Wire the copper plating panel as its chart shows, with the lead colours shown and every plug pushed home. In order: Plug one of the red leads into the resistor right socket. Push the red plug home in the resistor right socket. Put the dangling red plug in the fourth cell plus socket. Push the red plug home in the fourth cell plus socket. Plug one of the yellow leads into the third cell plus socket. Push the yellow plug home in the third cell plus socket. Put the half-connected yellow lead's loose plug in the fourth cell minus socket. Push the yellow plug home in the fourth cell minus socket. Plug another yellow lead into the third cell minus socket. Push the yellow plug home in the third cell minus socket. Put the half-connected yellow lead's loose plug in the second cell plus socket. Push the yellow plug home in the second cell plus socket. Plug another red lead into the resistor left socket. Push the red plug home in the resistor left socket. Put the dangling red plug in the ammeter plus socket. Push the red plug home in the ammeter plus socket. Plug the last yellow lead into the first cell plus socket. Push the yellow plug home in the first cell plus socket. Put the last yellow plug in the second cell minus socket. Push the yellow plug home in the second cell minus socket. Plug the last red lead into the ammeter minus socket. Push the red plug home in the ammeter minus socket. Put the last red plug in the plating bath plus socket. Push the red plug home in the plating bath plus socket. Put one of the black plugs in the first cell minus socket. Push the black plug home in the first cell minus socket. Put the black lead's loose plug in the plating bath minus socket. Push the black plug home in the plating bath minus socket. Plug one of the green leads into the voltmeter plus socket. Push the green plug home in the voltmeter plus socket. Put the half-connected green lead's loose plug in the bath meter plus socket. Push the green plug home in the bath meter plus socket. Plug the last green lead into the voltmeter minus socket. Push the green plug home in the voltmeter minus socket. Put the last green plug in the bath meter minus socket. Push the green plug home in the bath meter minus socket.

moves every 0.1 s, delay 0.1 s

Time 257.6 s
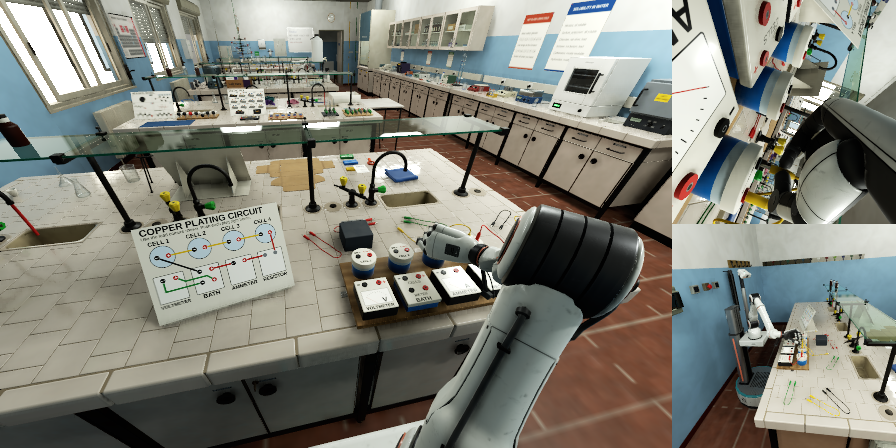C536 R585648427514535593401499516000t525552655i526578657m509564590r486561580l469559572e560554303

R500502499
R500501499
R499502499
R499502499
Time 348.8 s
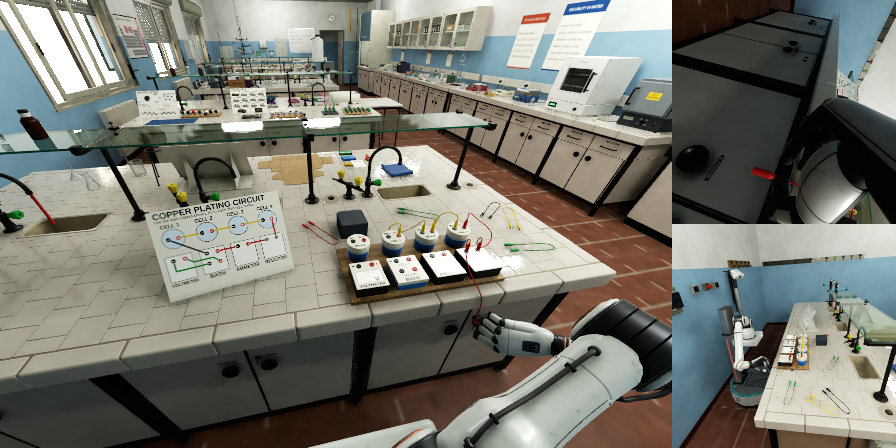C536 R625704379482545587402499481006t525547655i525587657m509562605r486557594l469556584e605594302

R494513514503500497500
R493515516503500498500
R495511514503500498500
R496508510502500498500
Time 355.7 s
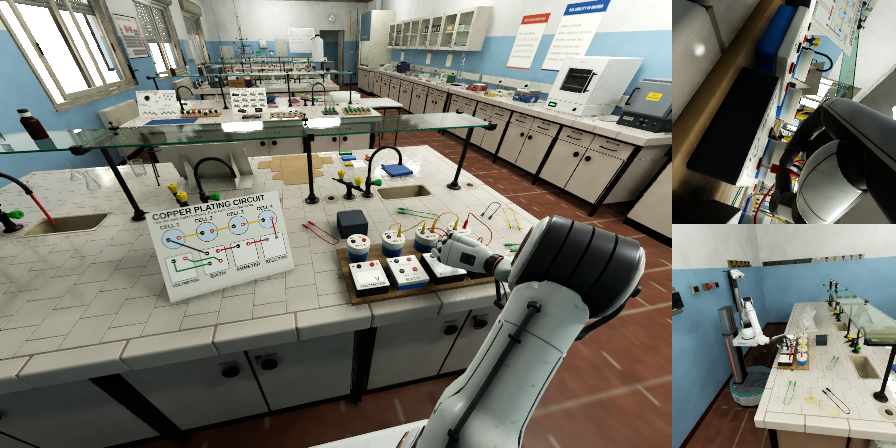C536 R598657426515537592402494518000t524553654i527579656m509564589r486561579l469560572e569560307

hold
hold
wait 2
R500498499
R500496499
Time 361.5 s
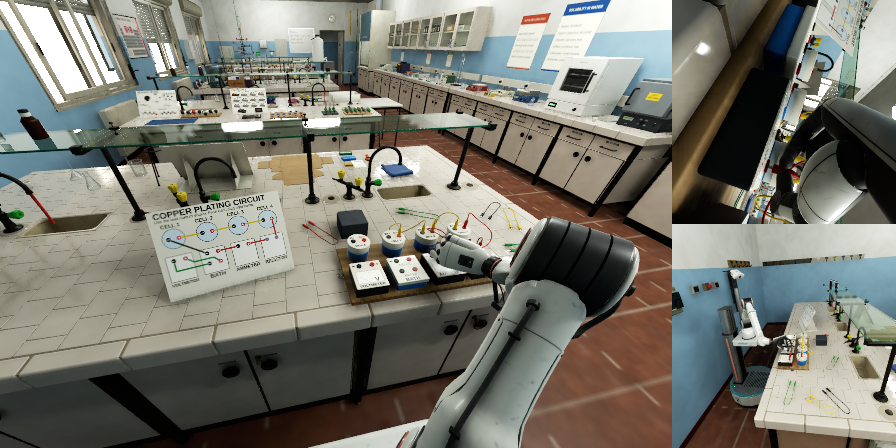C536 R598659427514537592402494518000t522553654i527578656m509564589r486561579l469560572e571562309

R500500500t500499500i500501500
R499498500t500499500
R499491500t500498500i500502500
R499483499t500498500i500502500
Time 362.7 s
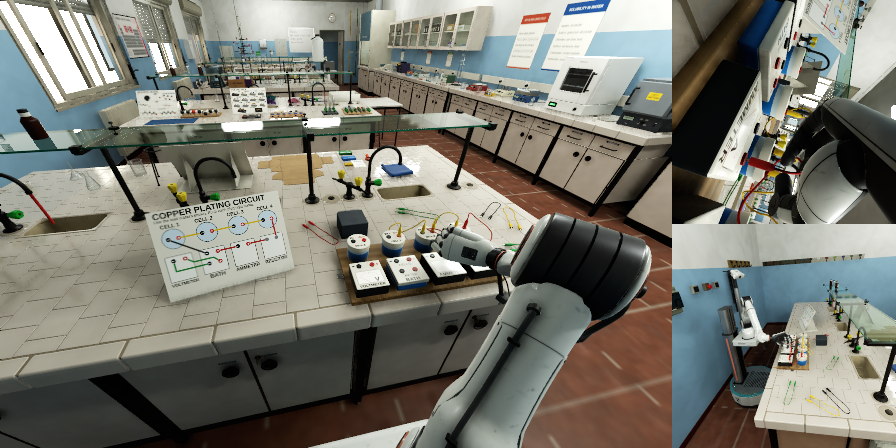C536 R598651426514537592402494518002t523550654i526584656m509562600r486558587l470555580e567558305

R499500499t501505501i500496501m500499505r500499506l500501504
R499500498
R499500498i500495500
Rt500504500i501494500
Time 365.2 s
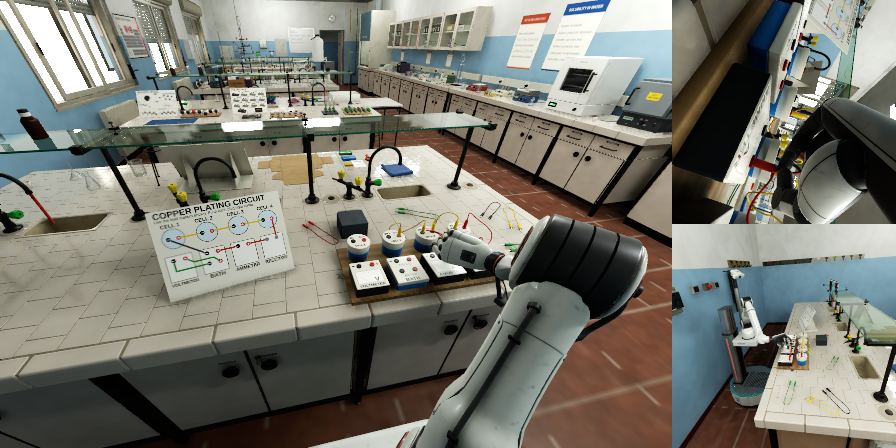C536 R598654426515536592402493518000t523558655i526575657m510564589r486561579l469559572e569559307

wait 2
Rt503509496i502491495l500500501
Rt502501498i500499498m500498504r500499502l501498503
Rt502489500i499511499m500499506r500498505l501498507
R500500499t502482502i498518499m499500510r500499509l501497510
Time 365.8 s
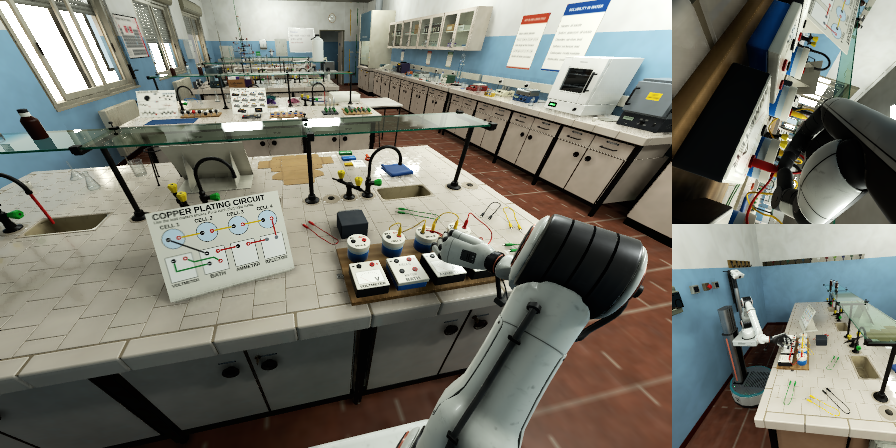C536 R598654426515536592402493518000t524555654i526577656m510562593r486559582l469557575e568559306

Ri498517501m499499507r500498507
Rt500492501i499508501m500500504r500499503l501499506
Rt499498499m500500507r500500503
Rm500500506r500500503
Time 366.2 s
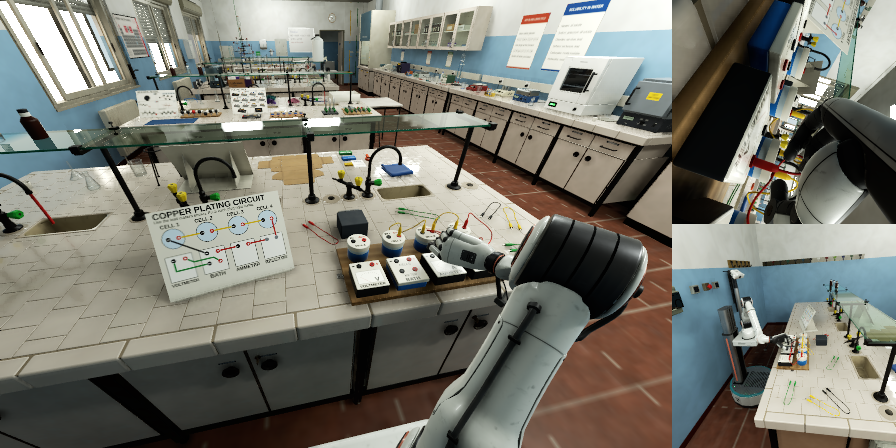C536 R598654426515536592402493518017t524540656i524594657m509562601r486558590l470555584e569559306

hold
Rr500499502
R499499497r500499502
R498497492
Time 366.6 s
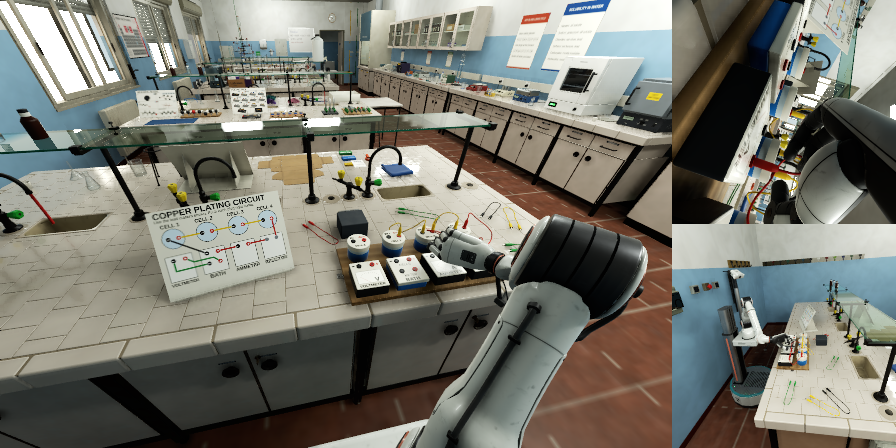C536 R598654426515536592402493518017t524540655i524594657m509562605r486557593l470555585e568559306

R497495484
R496493473
R495488463500499500500
R493477456501498499500
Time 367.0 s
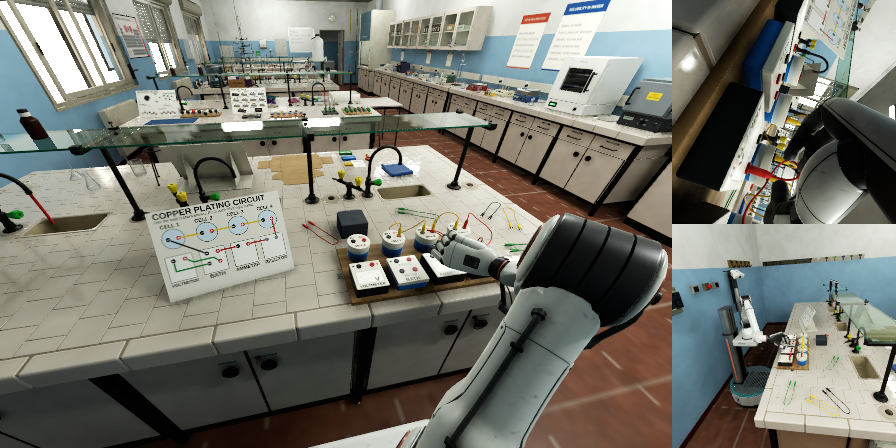C536 R597651415514536592402493518017t524540655i524594657m509562605r486557594l470555585e565554299

R492469457500496499500
R494465471500493499500
R498466486500491499500
R501473495499491499500
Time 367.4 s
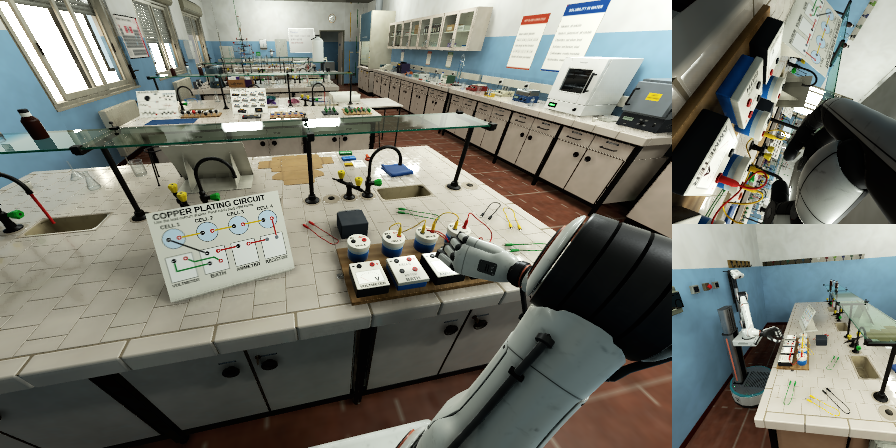C536 R594637402507535594401495509017t524540655i524594657m509562605r486557594l470555585e559548289

R501481498499492499500
R500490499
hold
R500499500500500500500
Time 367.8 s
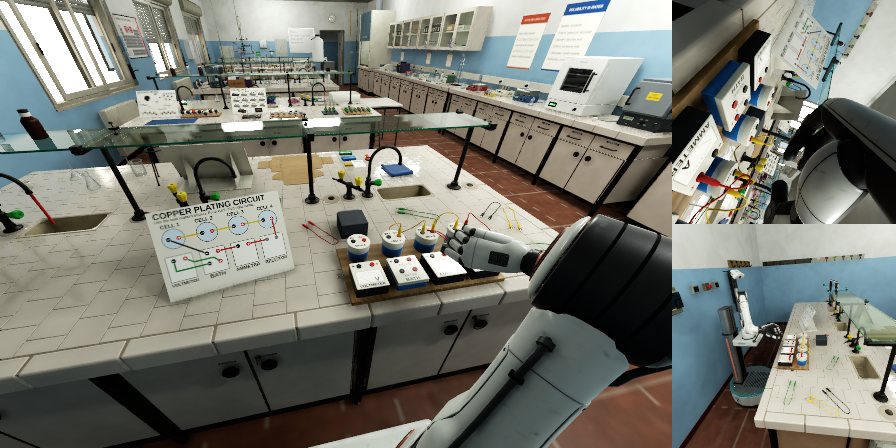C536 R594632401501536593400496503017t524540655i524594657m509562605r486557594l470555585e559548289

hold
hold
B501496500
B502489500
B504481500
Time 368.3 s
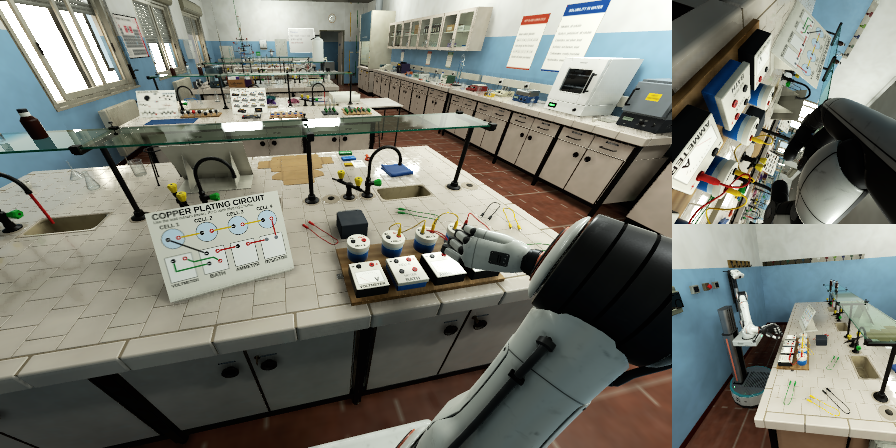C536 R595631401501535594400497503017t524540655i524594657m509562605r486557594l470555585e560548289

B506474500
B507468500
B508462500
R500500500 B509456500
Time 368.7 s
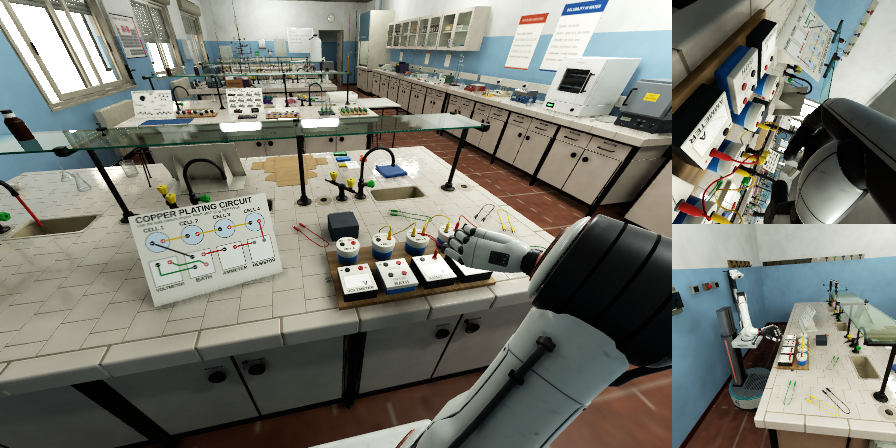C536 R595632402501535594400497503017t524540655i524594657m509562605r486557594l470555585e559548289

B510452500
B511447500
B512442500
B513438500
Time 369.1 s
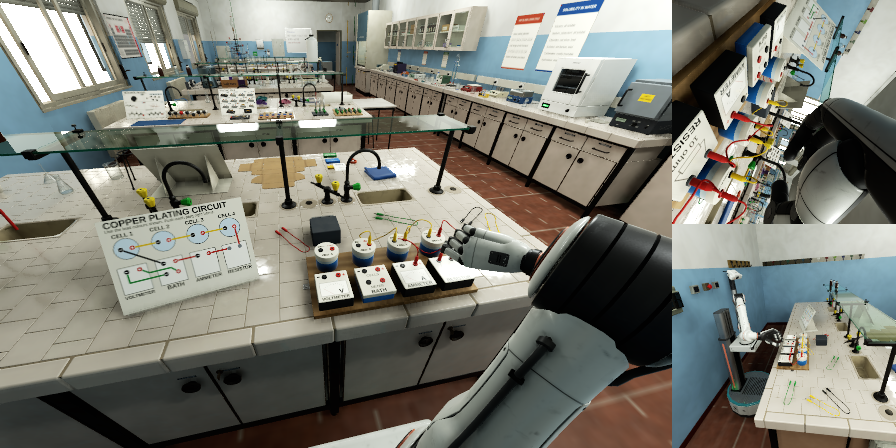C536 R595632402501535593400497503017t524540655i524594657m509562605r486557594l470555585e559548289

B514435500
B514433500
B515431500
B515430500
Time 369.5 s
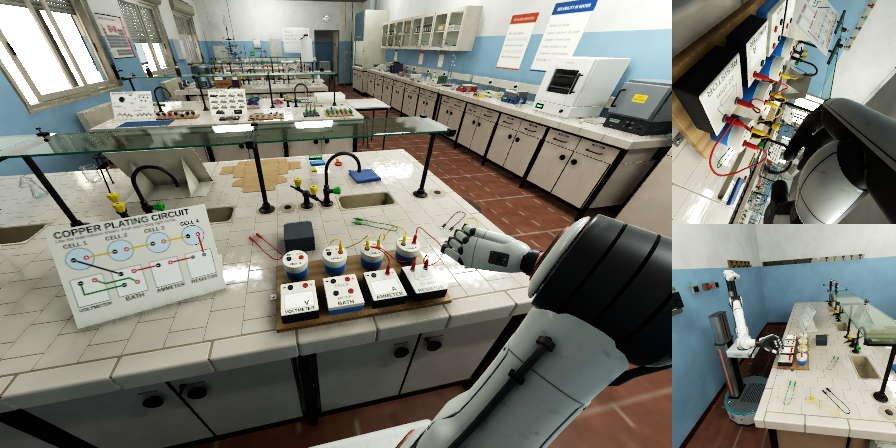C536 R594632402501535593400497503017t524540655i524594657m509562605r486557594l470555585e555548287

B515430499
B514431499
B514432500
B514434500
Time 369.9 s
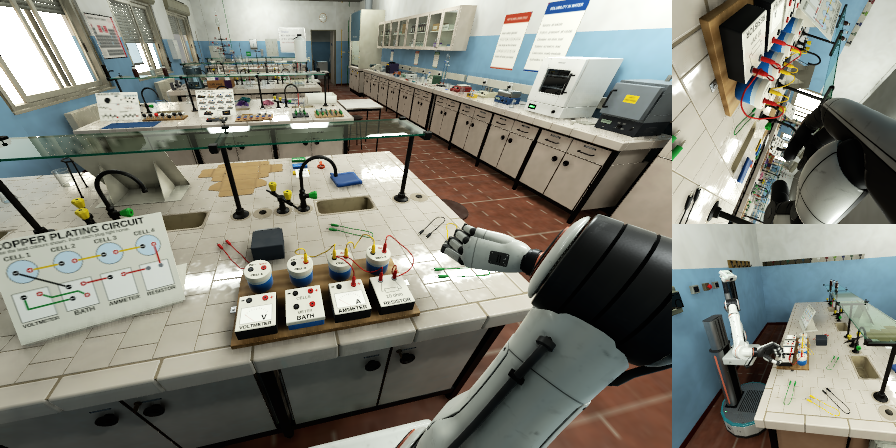C536 R594632402501536593400496503017t524540655i524594657m509562605r486557594l470555585e555548288

B514436500
B513439500
B512444500
B511448500
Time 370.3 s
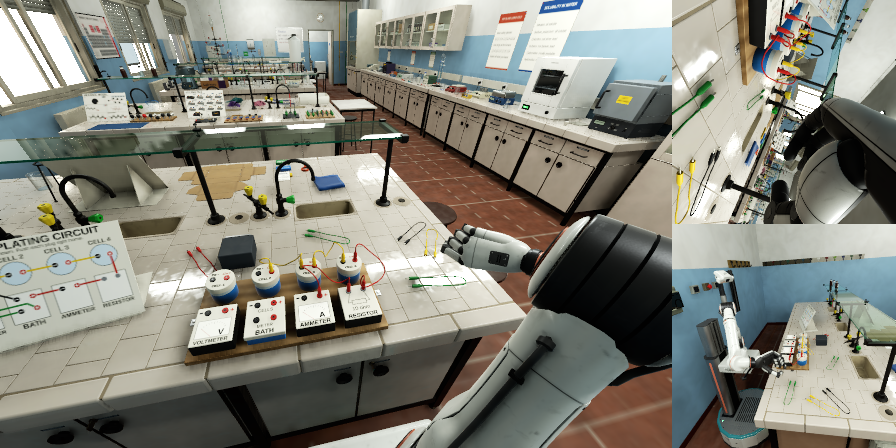C536 R594632402501536593400496502017t524540655i524594657m509562605r486557594l470555585e556548288

B510452500
B509458500
B508464500
B506471500
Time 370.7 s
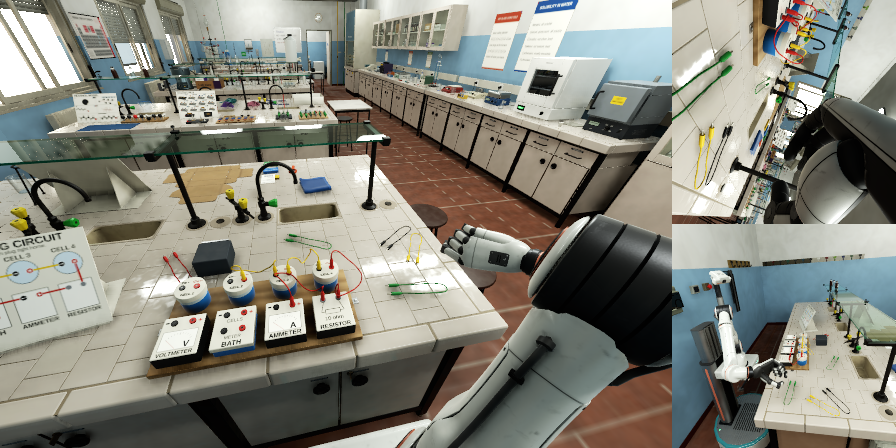C536 R594632402501536593400496502017t524540655i524594657m509562605r486557594l470555585e558548289

B504477500
B503484500
B502491500
hold
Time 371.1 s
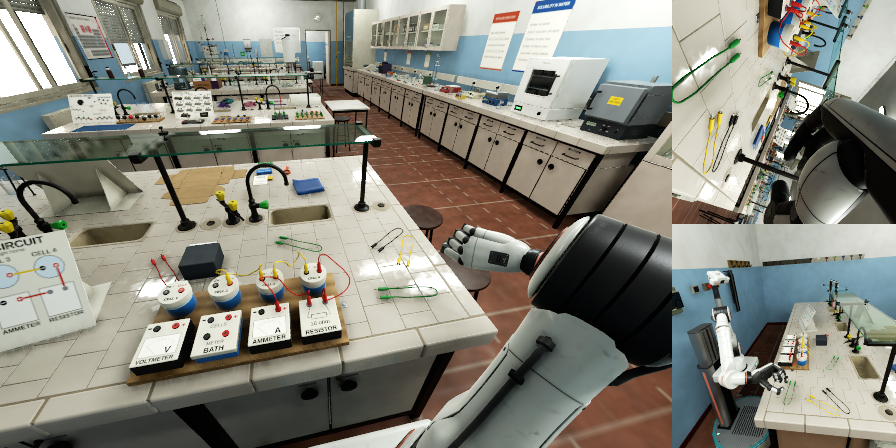C536 R594632402501536593400496502017t524540655i524594657m509562605r486557594l470555585e558548289

hold
R498502501503497495500
R497505503506495489500
R496508505509493484500
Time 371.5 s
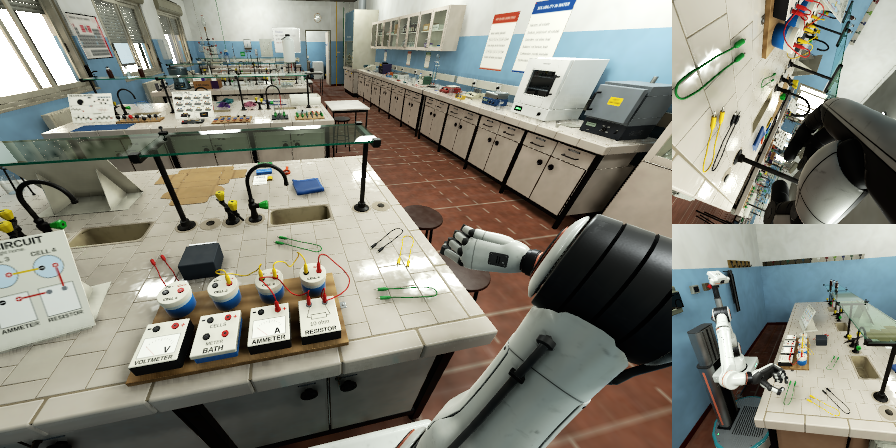C536 R594633402500531595400504499017t524540655i524594657m509562605r486557594l470555585e559548290

R495508505511491481500
R494510506513488479500
R493511507514487477500
R493512508514487476500
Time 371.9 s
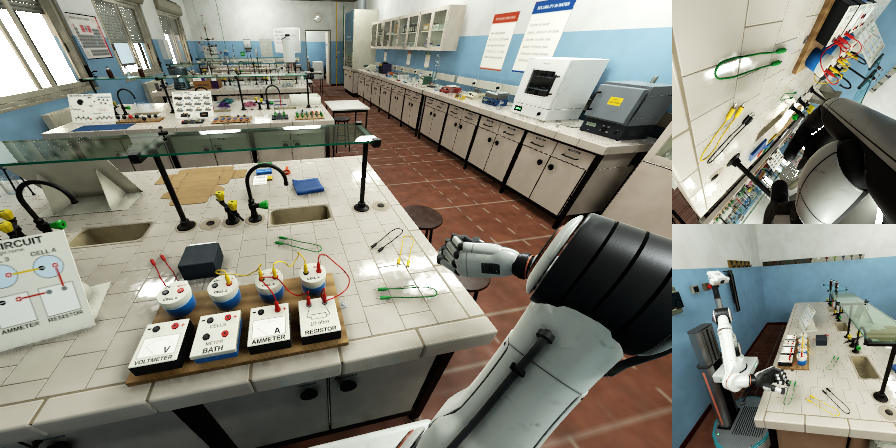C536 R590637406488511599410541485017t524540655i524594657m509562605r486557594l470555585e561550293

R494512508515486476500
R495512508515486477500
R495510509515486477500
R494510509516485477500
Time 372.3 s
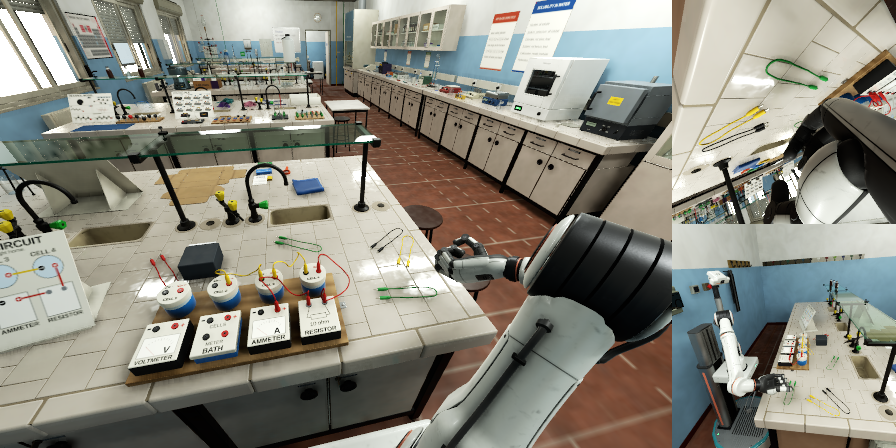C536 R587641409470496595432571481017t524540655i524594657m509562605r486557594l470555585e565553298

R494510509516484478500
R495510510516484478500
R495510510516484478500
R495509510516484478500
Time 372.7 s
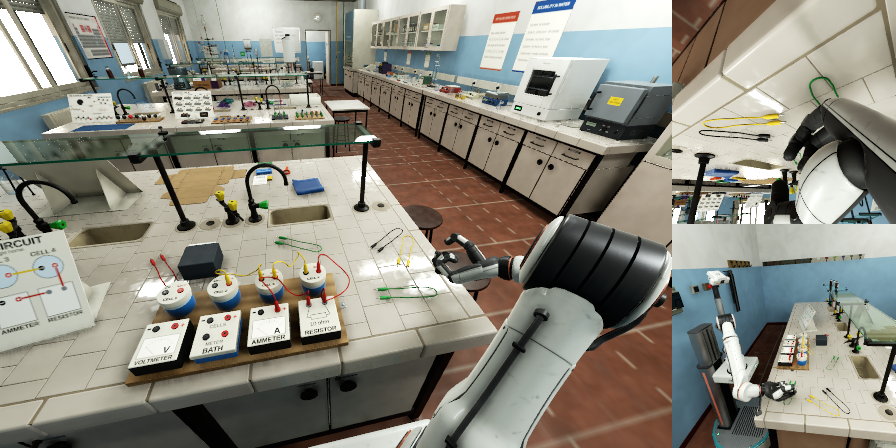C536 R583646414441487579468594491017t524540655i524594657m509562605r486557594l470555585e569558304

R495508511517483478500
R494508511517483479500
R493509511517482479500
R494507512517482479500
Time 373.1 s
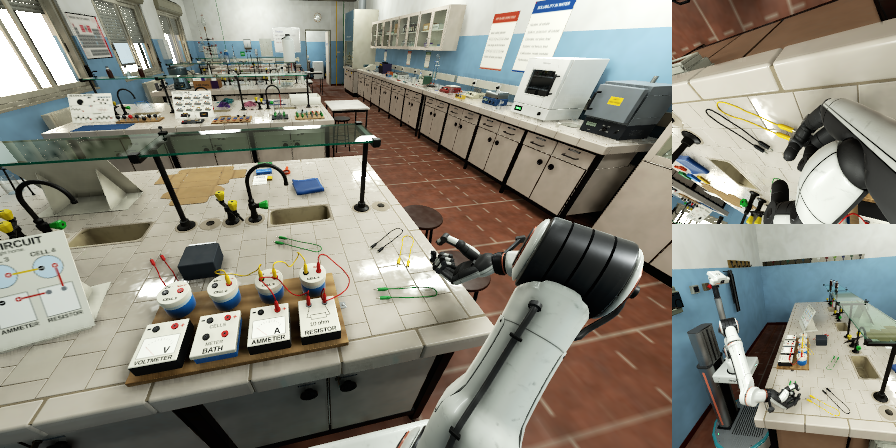C536 R580650418417492556499599513017t524540655i524594657m509562605r486557594l470555585e572563310

R494507512517482480500
R493507512518481480500
R492507511518481480500
R491505512517481481500
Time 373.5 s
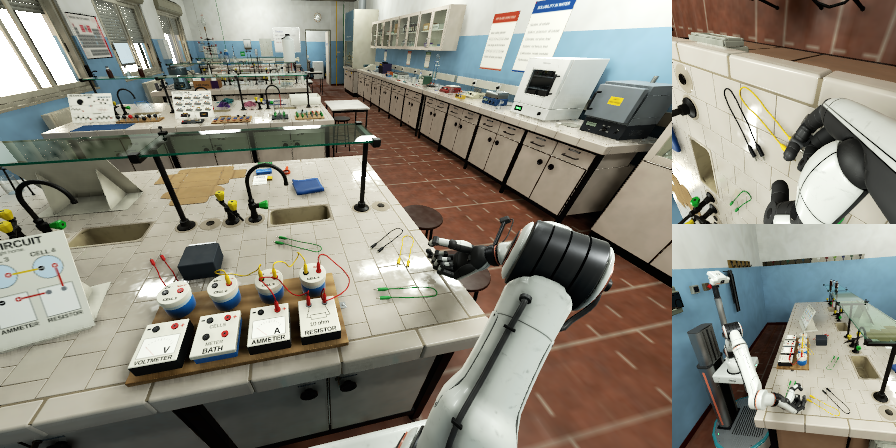C536 R576654421405505531517590539017t524540655i524594657m509562605r486557594l470555585e573568316

R491505512517480481500
R491505512518479481500
R490505511518479482500
R489505511518479482500
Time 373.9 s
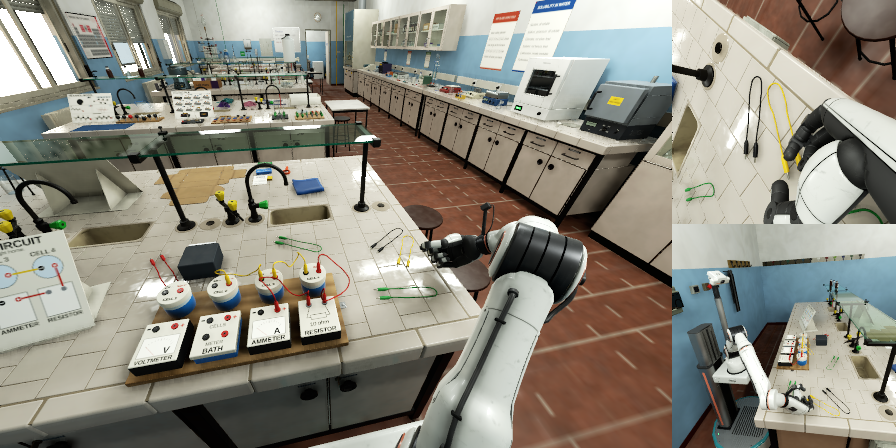C536 R572659426405531500522566572017t524540655i524594657m509562605r486557594l470555585e572574322

R489506511518478482500
R489505510517478483500
R488505510517478483500
R487504510518477483500
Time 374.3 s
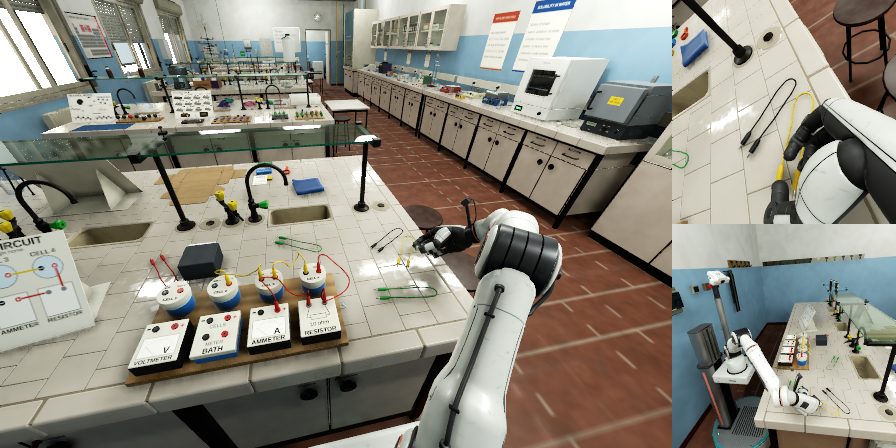C536 R569663429418554482509543590017t524540655i524594657m509562605r486557594l470555585e570577328

R487505509517477483500
R488506508517477483500
R487505508517477484500
R487505508516477485500
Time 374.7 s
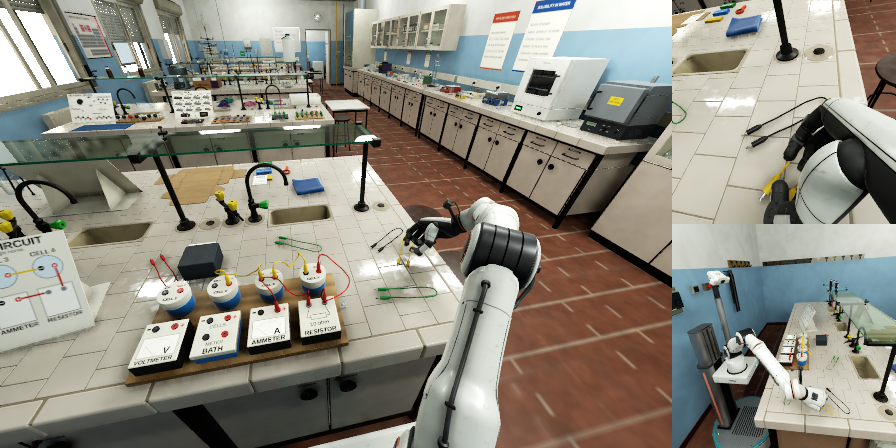C536 R565667433443578474482519596017t524540655i524594657m509562605r486557594l470555585e565579331

R488505507515478486500
R490505505512481488500
R492503504510485490500
R493502503508488493500
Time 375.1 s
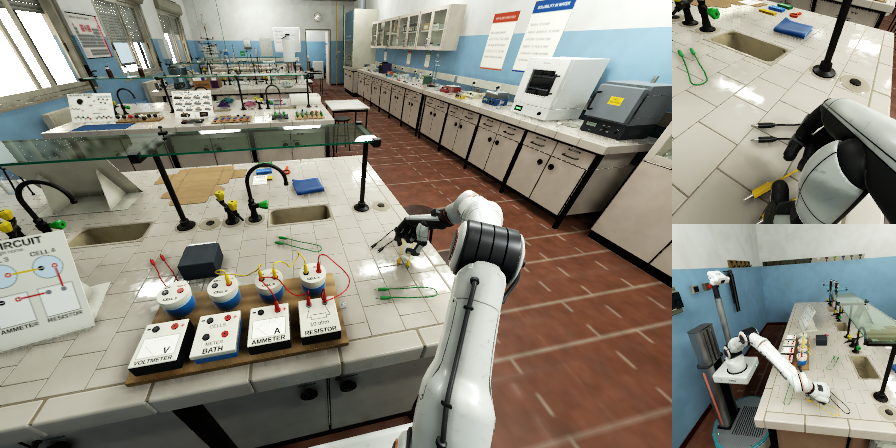C536 R562670436467591477456507590017t524540655i524594657m509562605r486557594l470555585e561579333

R495501501506491495500
R497500500503495497500
hold
hold
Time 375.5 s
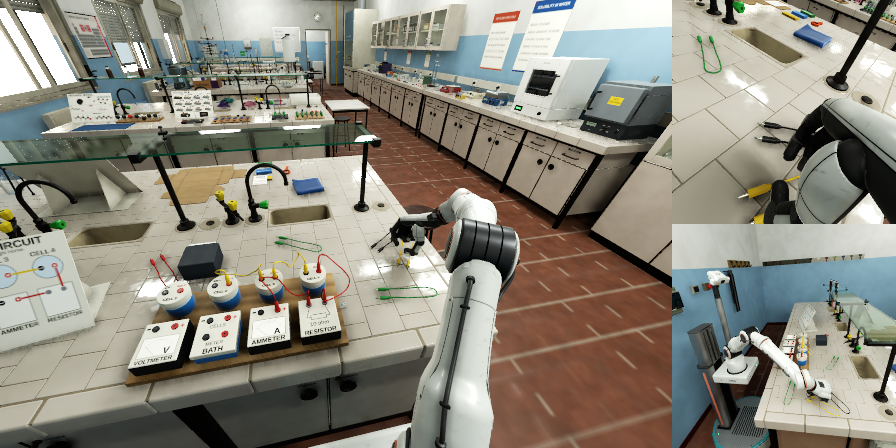C536 R561671437474594479449505586017t524540655i524594657m509562605r486557594l470555585e560578333

R500499499
hold
hold
R500499499
hold
hold
R500499499
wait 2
R497508492
R495516486500501500500
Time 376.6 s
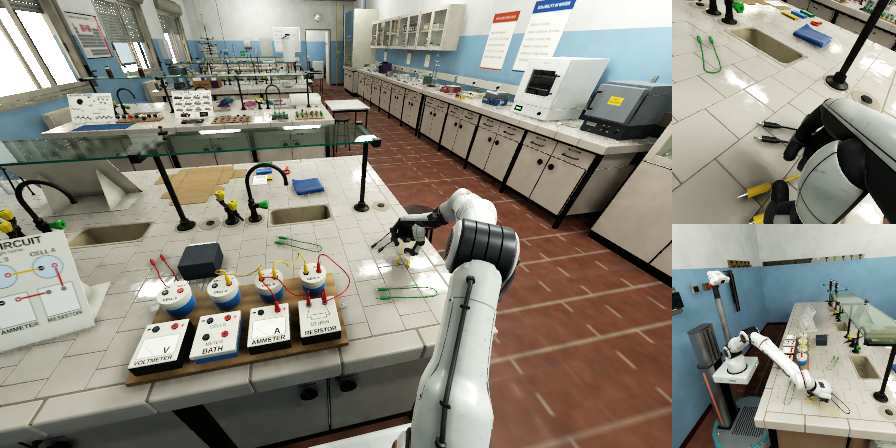C536 R561671437473594479449505586017t524540655i524594657m509562605r486557594l470555585e560578333

R494520484
R495518486
R497514489499500500500
R498509493
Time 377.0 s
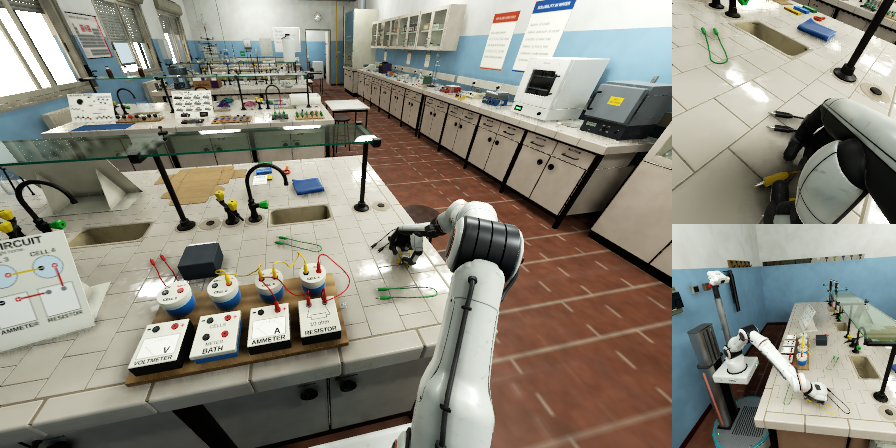C536 R559680431473594479450505586017t524540655i524594657m509562605r486557594l470555585e560576331

R499504496
R499503497500500500500
hold
hold
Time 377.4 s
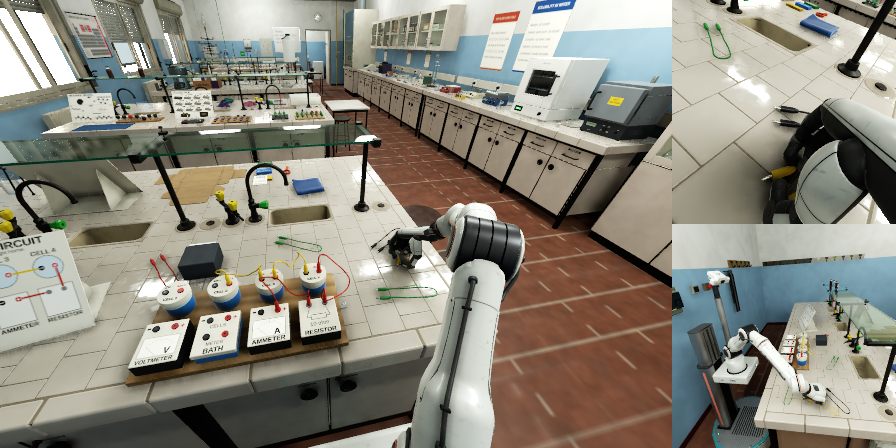C536 R559681430473594478450506586015t525541654i524594657m509562605r486557594l470555585e559575331

hold
Rt499502501i500496500
R500501499t499504501i500495500
Rt499503500i501495500
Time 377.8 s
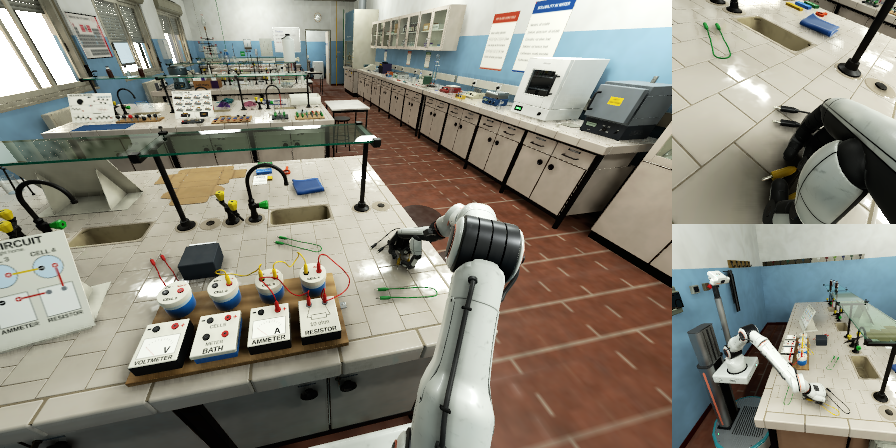C536 R559681430473594478450506586013t526542655i524592657m509562605r486557594l470555585e559575331

R500500499t499503500i501494500
Ri501494500
Rt499502500i500494500
Rt499503500i500494500
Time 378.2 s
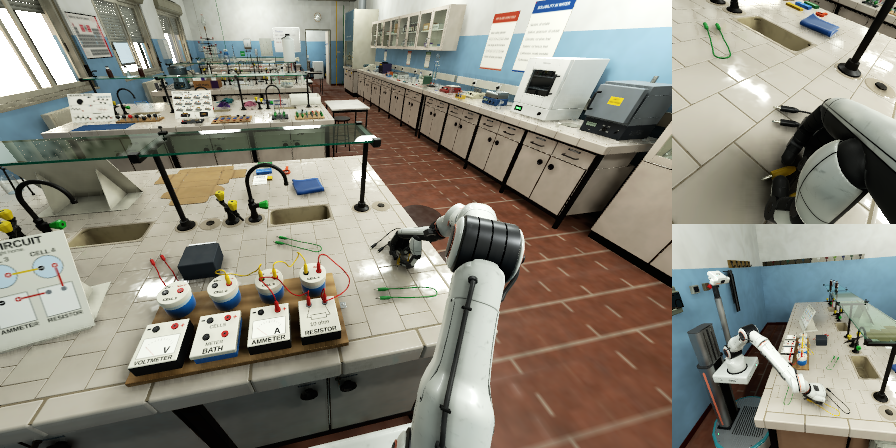C536 R559681429473594478450506586005t525546655i526584657m509562605r486557594l470555585e560575331

Rt499503500i500494500
Rt500504500i501494499
R500500499t500499500i501494499
Rt500501499i500498499l500500499
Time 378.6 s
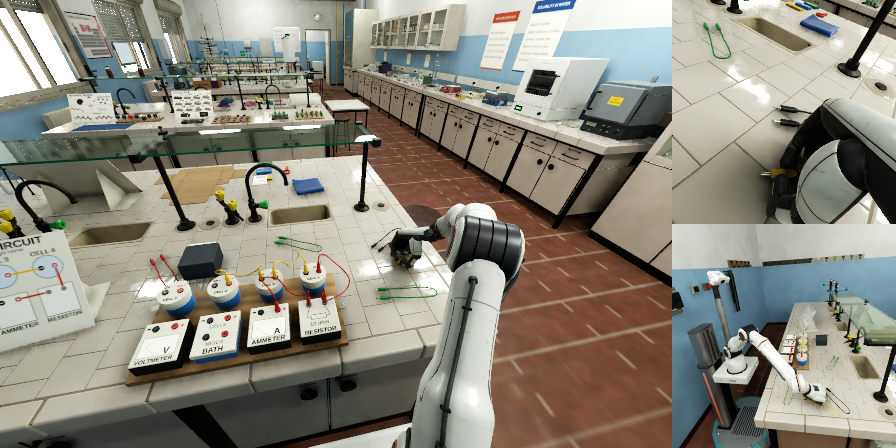C536 R559681429473594478450506586000t525549655i526578657m509562605r486557594l470555585e560576331

R499501499t500503498i500498498m500500497r500501497l500501497
Rt500504498i500498498m500499495r500500496l501500496
Rt500504499i500496499m500500495r500500496l501501496
R500499499m500500495r500500496l501501496
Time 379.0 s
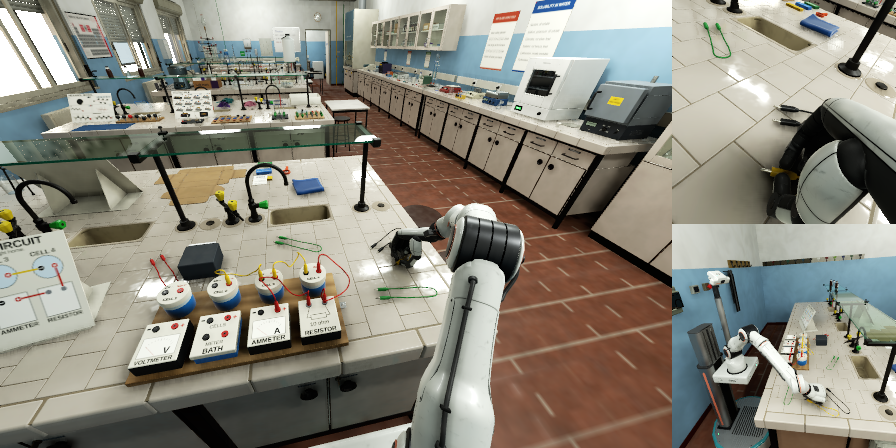C536 R559682430473594478450506586000t525549654i526577656m509561601r486557590l470556581e560576332

Rt500504499i501497499m500500495r500500496l501501496
R500500499t500505498i501496498m500500496r500501496l500501497
Rt500504499i501497499m500500496r499501496l500501497
Rm500500496r499501496l500501497
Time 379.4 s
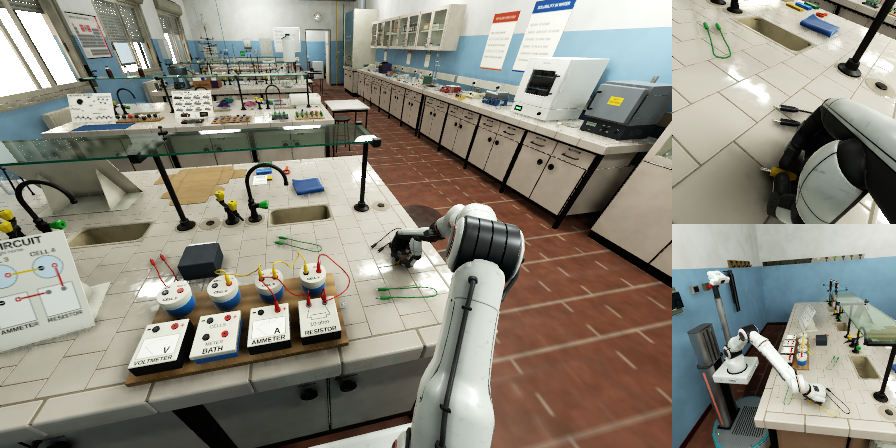C536 R559682430473594478450505586000t525550654i527576656m509562595r486558585l470558577e560576332

Rt500505498i500496498m500501496r499501497l500501497
Ri500495497m500501497r500501497l500501497
Rt501507497m500502498r500502498
Ri501494497m500502498
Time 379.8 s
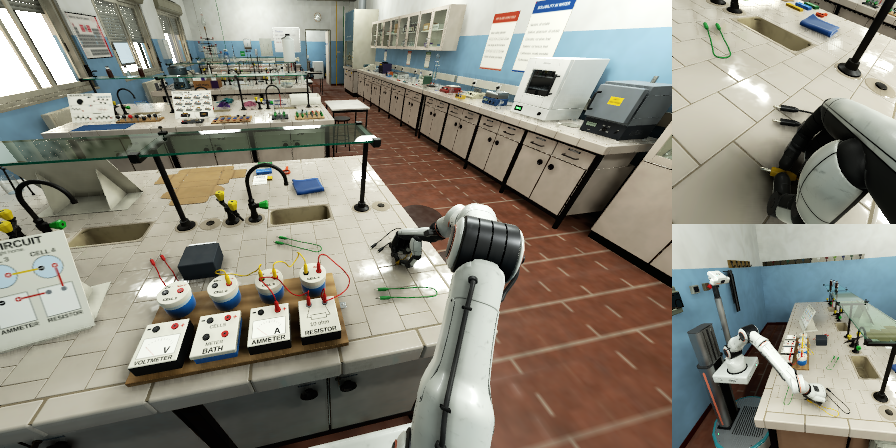C536 R559682430473594478450505586000t525550654i526576656m509563591r486559581l469559573e560576332

Rt501508496i502493496r499502499
Rt501509496m500500499
Rt500509496
R499500498t500506498i500495498r500501499
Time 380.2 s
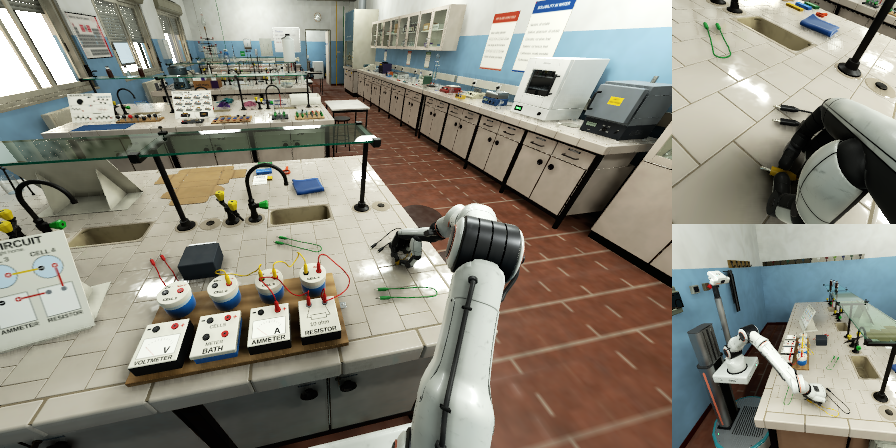C536 R559682430473594478450505586000t525550654i527576656m509564589r485560580l469559573e560576332

Rt500505498i500496498
R500498499t500506497i500495497
R500493499t500507497i501494497
R500485500501500499500t500506497i501495497
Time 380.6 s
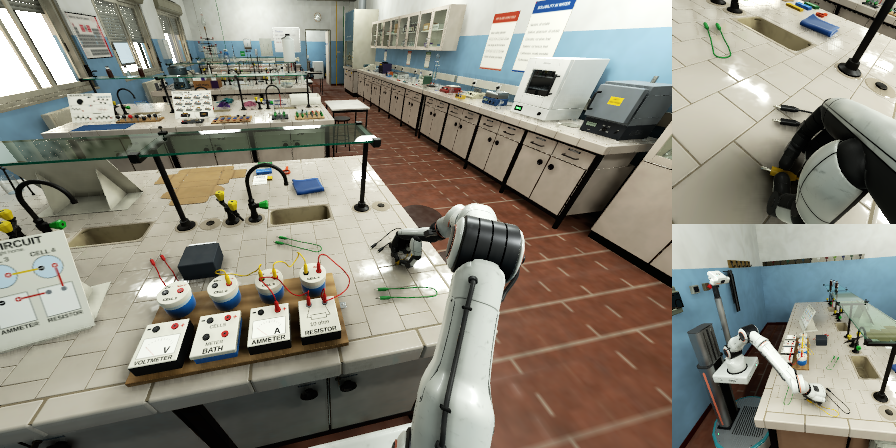C536 R559681429473594478450506586000t525550654i526576656m509564589r486561579l469559572e560575331

R499474500502499498500t500503499i501497499
R499463499502499498500
R499449498503498496500t500504498i500497498m500500501
R498437498505497494500
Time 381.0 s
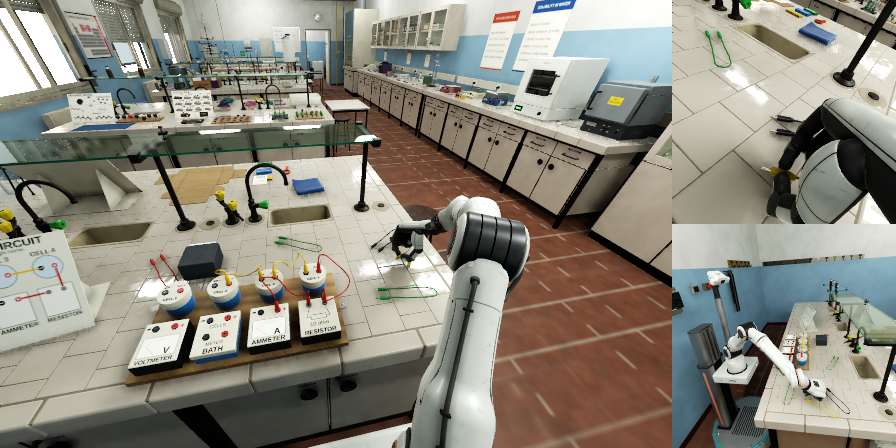C536 R559669430476595481449504586000t525550655i527576657m509564589r486561579l469559572e557568326

R497431498507496492500t500505498i500496498
R497430497507496491500t500506497i501495497
R497429497507495491500t500507497i501494497
R497430497507495492500i501493496m500500499
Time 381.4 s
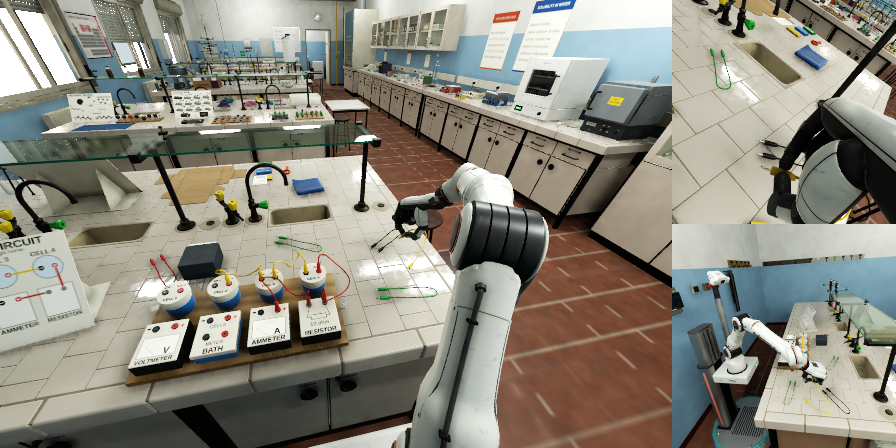C536 R559640430489599491445502583000t525550654i526576656m509564590r486561579l469559572e550557315

R497431497506496492500t501508497i502492496
R498431497506496492500
R498430495507496492500t501509496i502491496
R501434490506497492500
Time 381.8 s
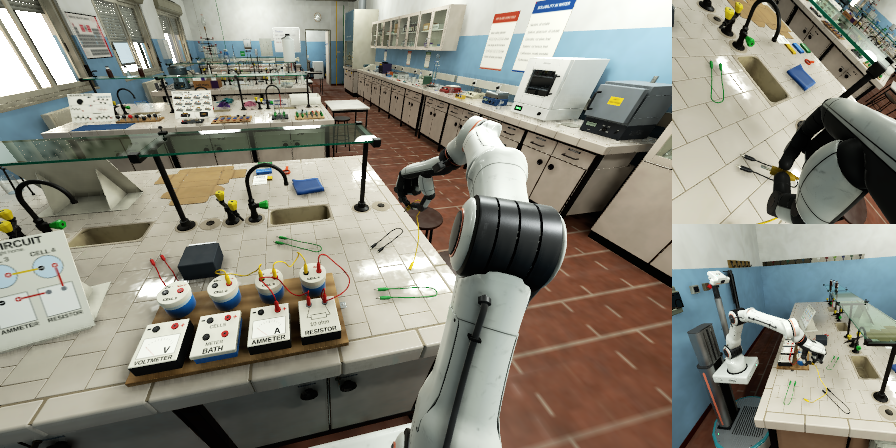C536 R559609430501600501440500580000t525550655i527576657m509564589r486561579l469559572e546552307

R507442476504499495500
R515455461501502500500
R522475447498505505500
R525492441495507508500
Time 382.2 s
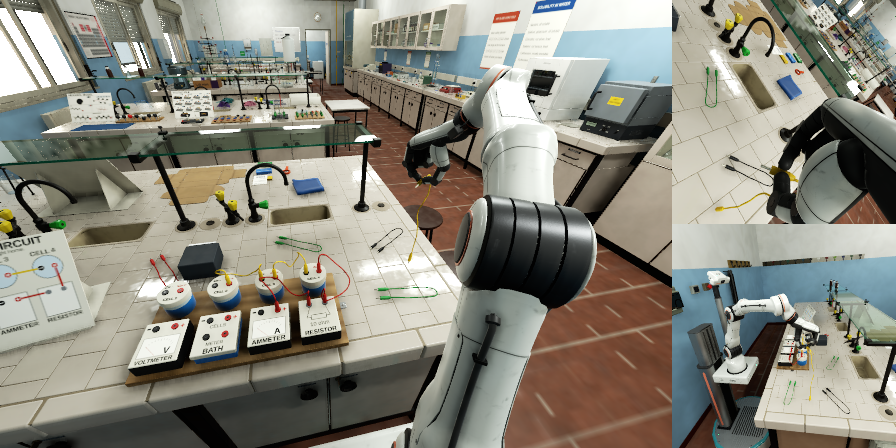C536 R564587418506600507440498580000t525550655i527576657m509564589r486561579l469559572e544546295

R526501438494509509500
R525503438493509509500
R525503437492508510500
R525503438492508510500
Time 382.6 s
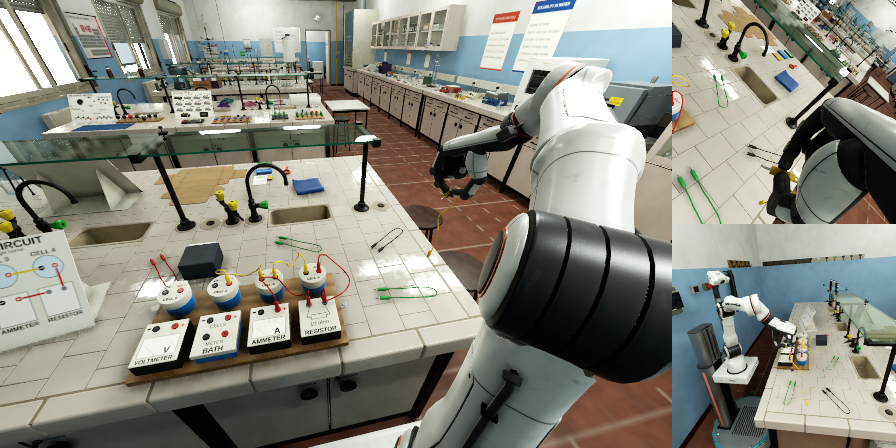C536 R574587391493600500451496587000t525550655i527576657m509564589r486561579l469559572e541542279

R525504438492508509500
R525504438492508509500
R524503442492508509500
R523503446493507509500
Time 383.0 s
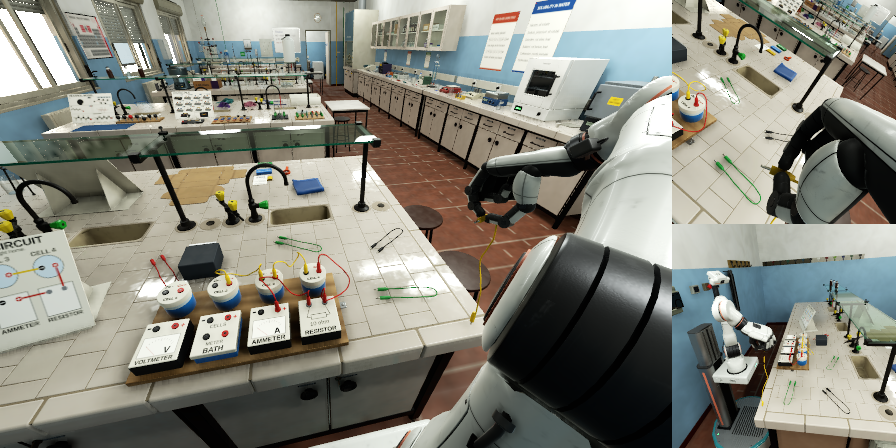C536 R585588364479598495463497593000t525550655i527576657m509564589r486561579l469559572e537541271

R518503455493506507500
R514502463494505506500
R511502471495503505500
R508501478496502504500
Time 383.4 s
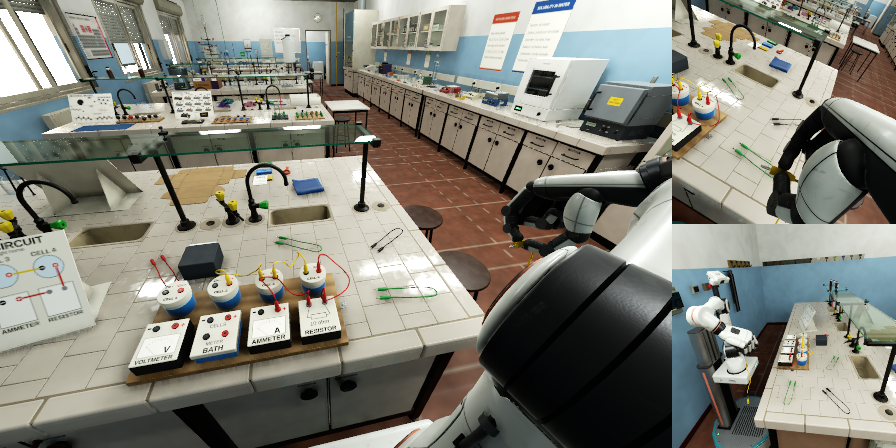C536 R592588345468595492473499596000t525550655i527576657m509564589r486561579l469559572e536541270

R504501489
hold
hold
Rt499507497i500494497
